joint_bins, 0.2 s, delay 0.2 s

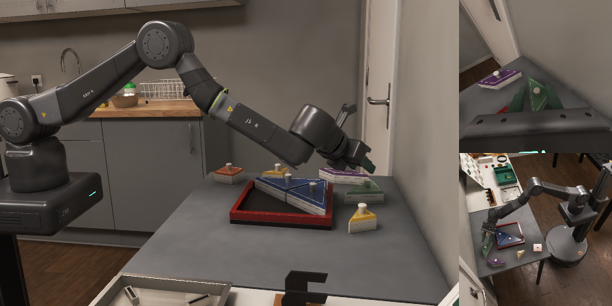R joints 6 74 47 -111 -45 -101, 895 89 94, 54 61 -58, 75 -66 0, 40. Torso joints 482. Base. Camera 770 -895 387, -20 95 -25, 98 19 -5

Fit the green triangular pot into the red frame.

128 128 128 128 128 128 93 128 128 128 128
